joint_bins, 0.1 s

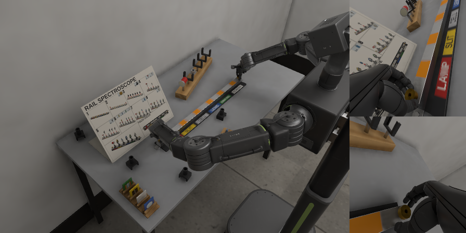R joints 81 50 -108 90 44 -71 107, 574 -338 47, 0 0 -100, 65 -76 0, 37, tips 13 15 105, 20 64 105, 6 64 105, -8 34 56, -18 33 50. L joints 78 60 -103 78 109 -31 -33, 576 331 47, 0 1 -100, -79 62 0, 17, tips 14 -25 104, 20 -55 105, 5 -54 105, -8 -34 49, -18 -33 44. Torso joints 782. Base. Camera -100 952 1113, 48 -52 -71, -73 -68 -1

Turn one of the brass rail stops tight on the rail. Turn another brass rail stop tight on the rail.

128 128 128 128 128 128 128 116 128 128 128 128 128 128 128 128 128 128 128 128 128 128 128 125 126 133 123 134 121 113 6 128 128 128 128 128 128 128 128 128 128 128 128 128 128 128 128 128 128 128
